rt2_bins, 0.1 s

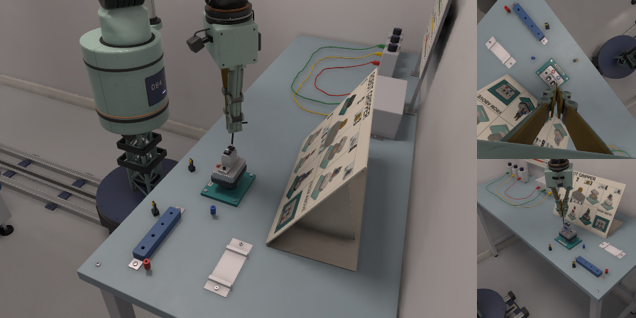R 633 -381 179, 4 4 -100, -66 75 0, 3. Camera 928 -1038 629, -31 73 -61, 91 41 2

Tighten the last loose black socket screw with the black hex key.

0 128 128 127 128 128 128 255
